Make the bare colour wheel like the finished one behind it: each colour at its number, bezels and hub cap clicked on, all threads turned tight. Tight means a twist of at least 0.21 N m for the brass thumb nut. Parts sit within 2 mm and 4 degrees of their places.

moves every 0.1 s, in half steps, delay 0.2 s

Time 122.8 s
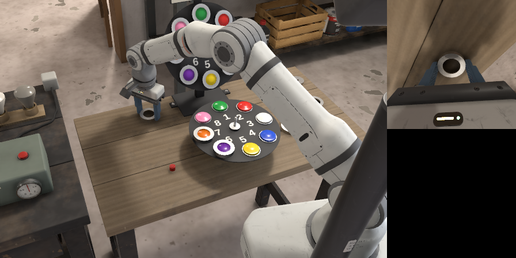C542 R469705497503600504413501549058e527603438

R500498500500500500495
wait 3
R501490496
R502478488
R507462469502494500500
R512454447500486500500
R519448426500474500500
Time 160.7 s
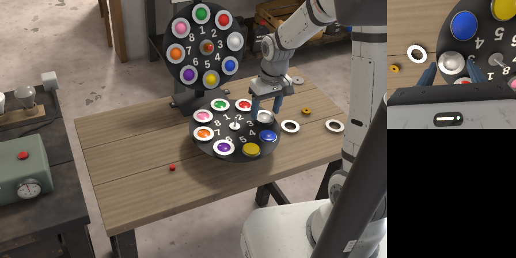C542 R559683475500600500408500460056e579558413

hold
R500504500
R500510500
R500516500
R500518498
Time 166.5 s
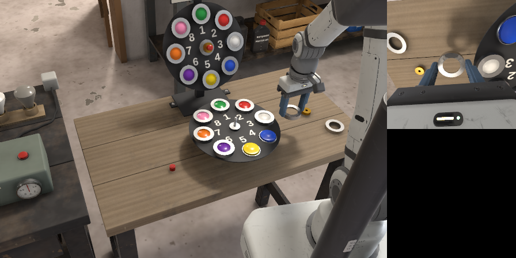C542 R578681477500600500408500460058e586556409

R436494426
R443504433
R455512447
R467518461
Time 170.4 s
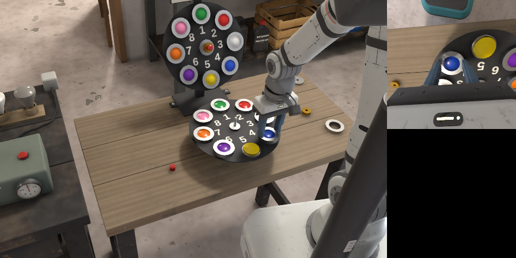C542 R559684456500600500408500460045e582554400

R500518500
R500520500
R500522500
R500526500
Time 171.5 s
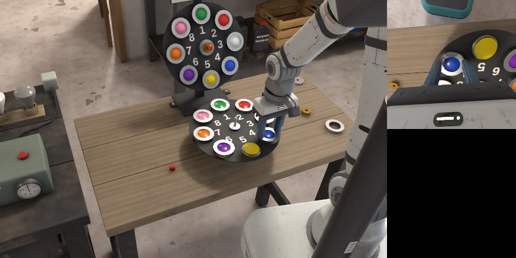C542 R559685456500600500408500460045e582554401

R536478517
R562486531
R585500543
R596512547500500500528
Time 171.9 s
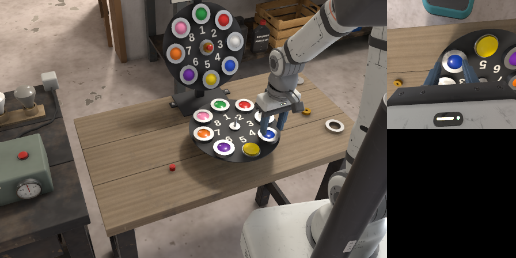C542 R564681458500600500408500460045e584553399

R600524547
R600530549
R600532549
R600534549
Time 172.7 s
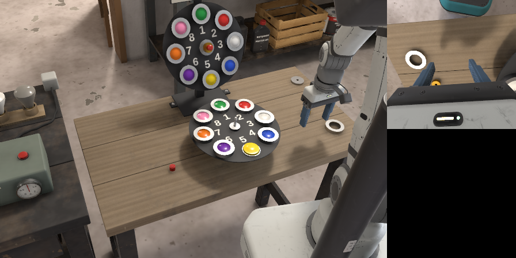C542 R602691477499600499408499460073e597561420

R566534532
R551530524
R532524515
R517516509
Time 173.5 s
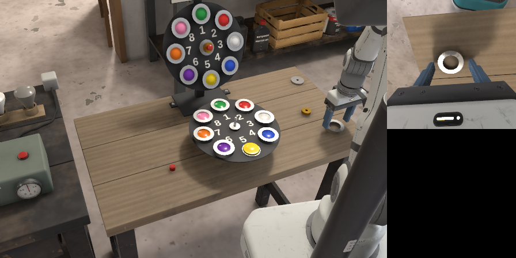C542 R621701486500600500408499460073e606568432

hold
R500506500
R502514502
R502518502
R502516500
R500512498
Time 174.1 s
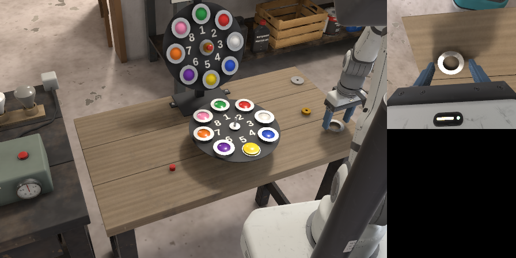C542 R621703486500600500408500460073e606569433

R500508500
hold
hold
R500498500500500500481
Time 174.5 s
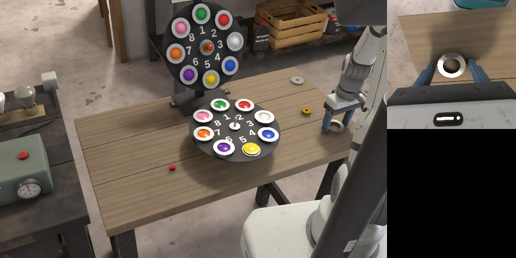C542 R621705486500600500408500460073e607570434

hold
hold
hold
hold
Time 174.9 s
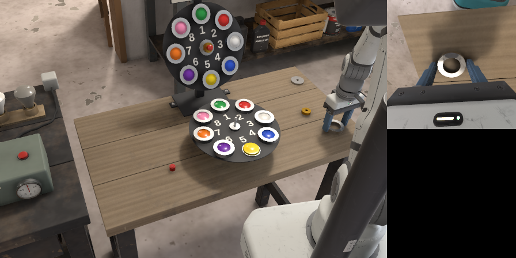C542 R621705486500600500408500460059e607570434

hold
R500500500500500500494
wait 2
R496490497
R489478492
R470462481
R452452471
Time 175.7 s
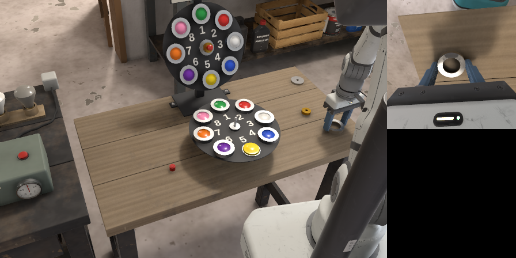C542 R620703486500600500408500460058e606569433

R431446459
R416450451
R409456446
R407460446
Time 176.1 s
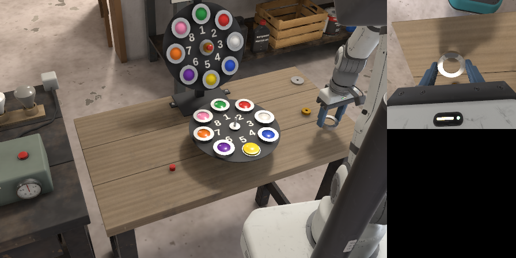C542 R608693479500600500408500460058e598561421

R407462446
R405464446
R405466444
R403468443
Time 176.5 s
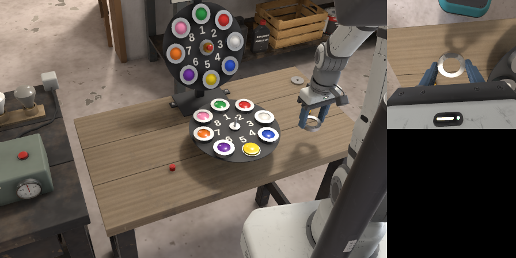C542 R589686468500600500408500460058e590555408

R403470443
R403472445
R403476445
R403482445
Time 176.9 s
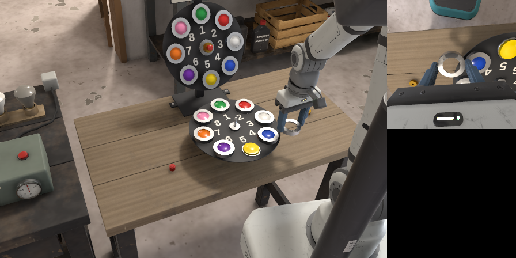C542 R570679456500600500408500460058e586552395

R409490448
R416498451
R433512462
R451522473
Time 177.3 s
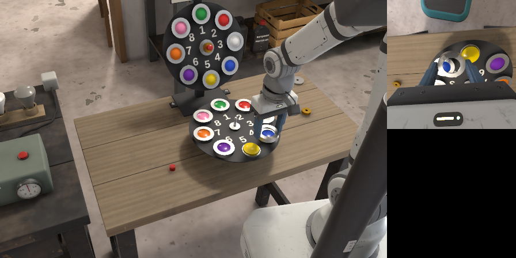C542 R552677446500600500408500460058e584552389

R474524486
R486520496
R496512499
hold
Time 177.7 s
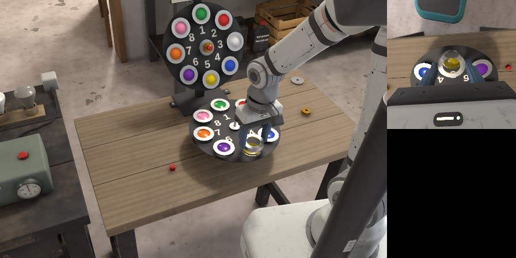C542 R545681442500600500408500460058e581552392

hold
hold
R502506500
R502514502
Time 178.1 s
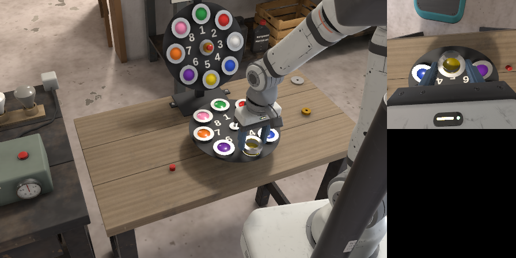C542 R545682442500600500408500460058e580552392

R502518502
R500518500
R500512498
R500506498
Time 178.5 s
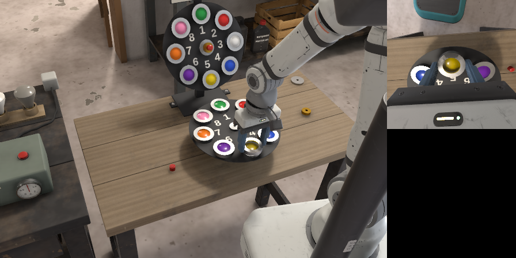C542 R545685443500600500408500460058e579553395

R500502500
hold
hold
hold
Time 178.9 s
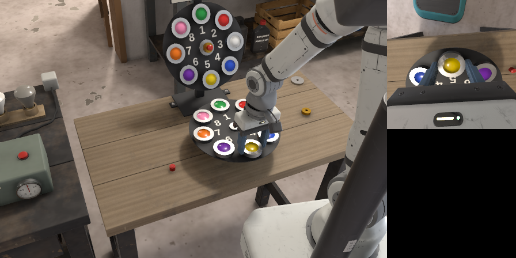C542 R545686442500600500408500460058e578553396

R500500500500500500510
R500500500500500500507
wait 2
R500494500
R500486500
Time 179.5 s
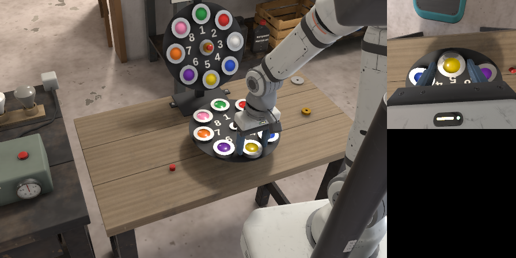C542 R545686442500600500408500460065e578553396

R500482500
hold
hold
hold
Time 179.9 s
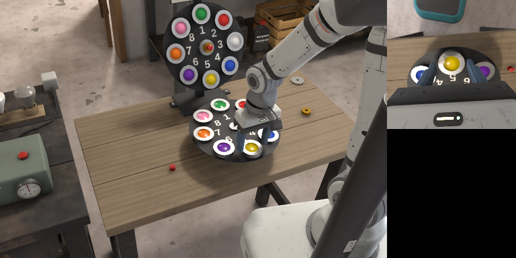C542 R545683442500600500408500460065e580553394

R502500500500500500480
hold
R500500500
hold
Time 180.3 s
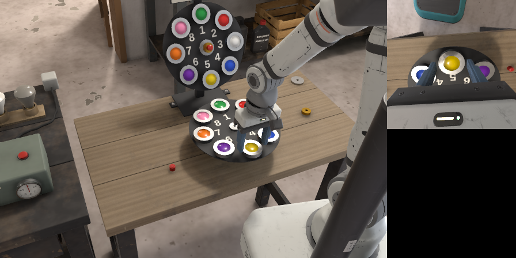C542 R545683442500600500408500460063e580553394

hold
hold
R500504500
R500510500
R500516500
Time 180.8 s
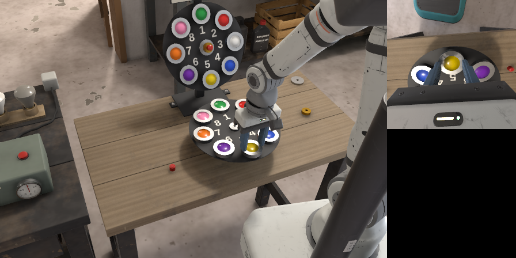C542 R545684442500600500408500460045e579553394

R500516500
R500520500
R500526500
hold
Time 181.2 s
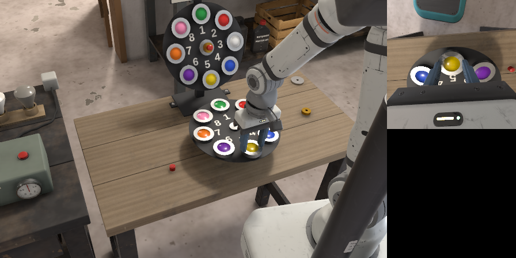C542 R545685442500600500408500460045e579553395

R500526500
hold
hold
R500512500
R502496500
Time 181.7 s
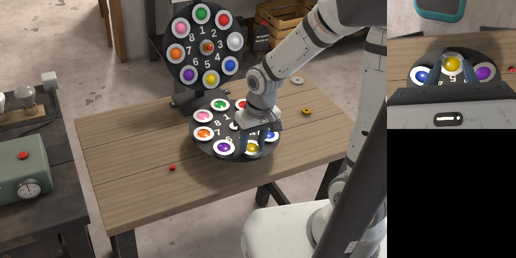C542 R545685442500600500408500460045e579553395

R504484503
R506472511
R519466535
R533464564
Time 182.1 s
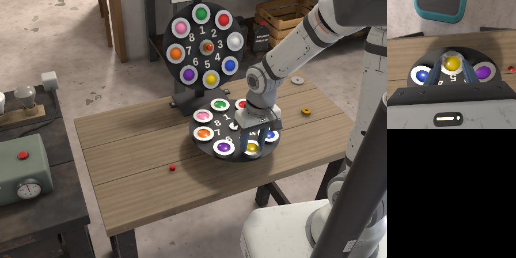C542 R546683443500600500408500460045e580553393

R548474588
R554486601500500498517
R557500607
R559506608
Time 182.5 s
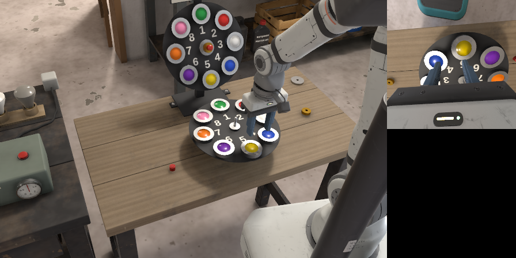C542 R553677456499600500408499460045e582553398

R559512608
R559514608
R559518608
R559520606
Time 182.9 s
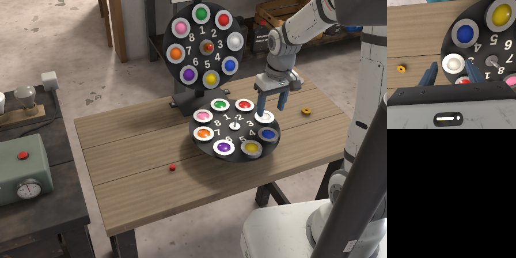C542 R564678477500600499408500460062e582558413

R557520605
R557522607
R557524607
R557524605
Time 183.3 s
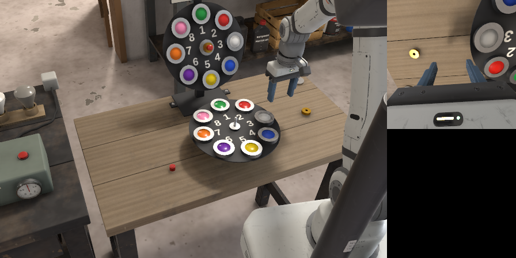C542 R576682499500600499408500460062e585565429

R557524605
R557526605502500500500
R557530605
R555532603
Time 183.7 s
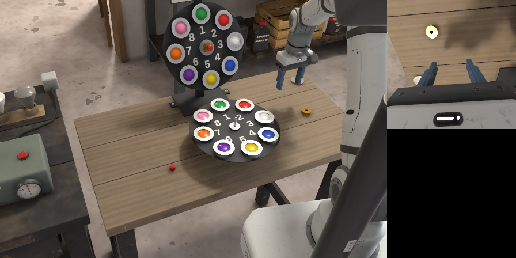C542 R587687520500600499408500460062e590577445

R552536597
R548538588
R538538570
R527536552
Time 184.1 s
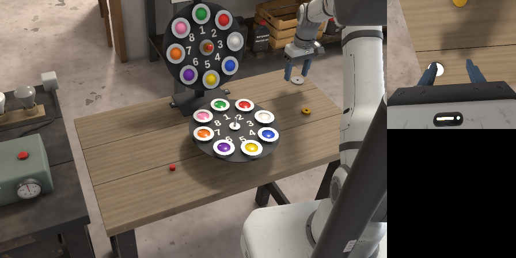C542 R598693540500600499408499460062e595593459

R516528531
R508522515
hold
hold
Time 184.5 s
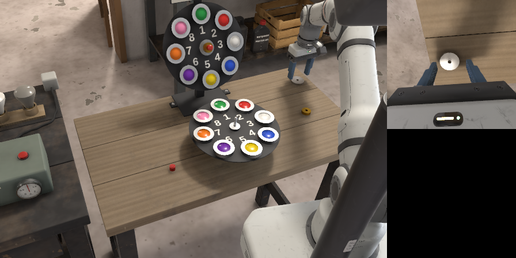C542 R603700549500600500408500460062e597602465

hold
hold
R500500500
R500504500
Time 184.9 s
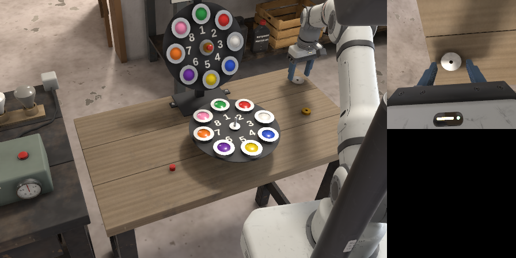C542 R604701549500600500408500460062e597603465

R502512500
R502518500
R502522500
R500518500
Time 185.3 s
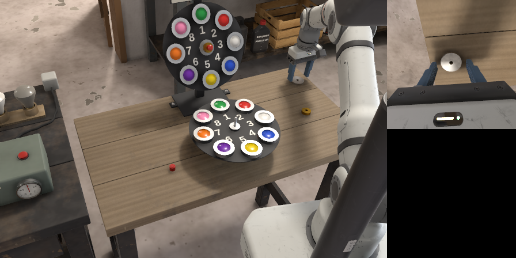C542 R604703549500600500408500460062e597604466

R500512500
R500506500
hold
hold
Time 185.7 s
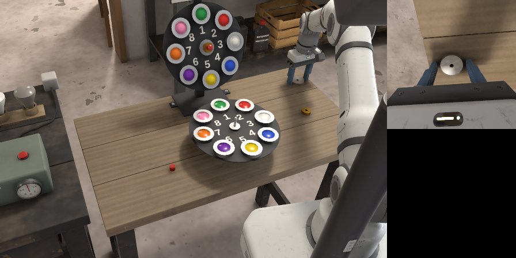C542 R604706550500600500408500460062e597605466

R500498500500500500478
hold
hold
hold
hold
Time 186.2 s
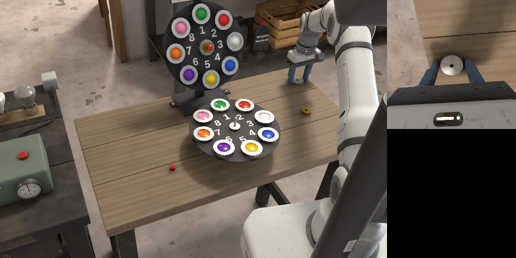C542 R604706550500600500408500460049e597605466

hold
R500500500500500500492
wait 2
R493492491
R487482482
R469468461
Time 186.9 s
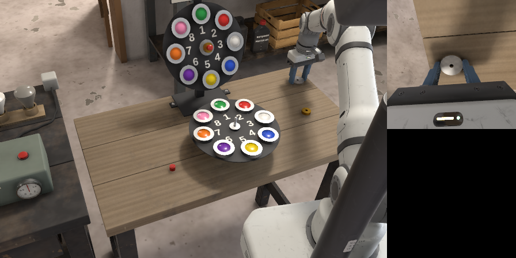C542 R604706549500600500408500460047e597605466

R454462443
R438456424
R432456415
R428456411
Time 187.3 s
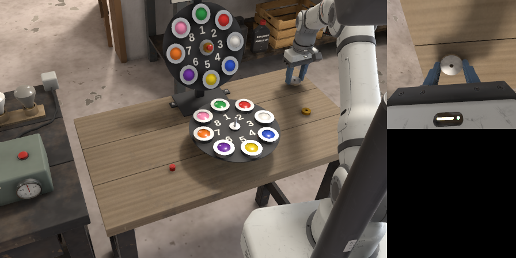C542 R595699539500600500408500460047e593592458

R428458411
R428460411
R428462411
R428462411
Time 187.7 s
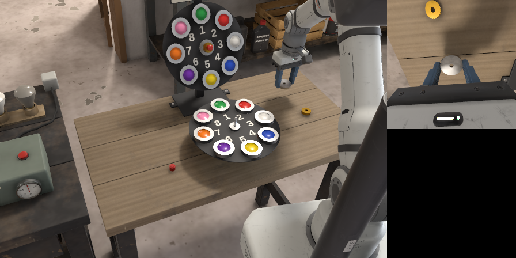C542 R581690521500600501408500460047e586577445

R428462413
R428462411
R428462411
R426464410
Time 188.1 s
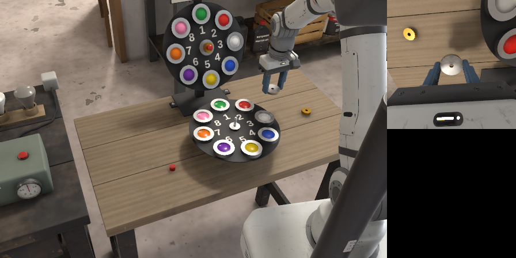C542 R567683504500600500408500460047e580567431

R426468410
R426470410
R426472410
R430476415
